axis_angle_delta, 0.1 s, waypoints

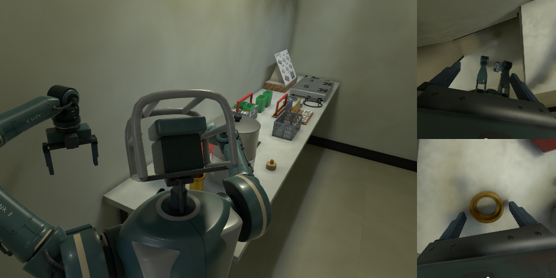R 615 -274 832, 0 0 -100, -28 -96 0, 96. L 380 171 1094, 0 0 -100, 0 -100 0, 110. Base. Camera -457 245 1574, 76 -49 -44, -51 -85 6

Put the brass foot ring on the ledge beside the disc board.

right position: 0.0 0.0 -1.4; rotation: 0.24 -0.89 0.37 0.3
left position: 0.0 0.0 0.0
base: 0.1 0.0 0.0
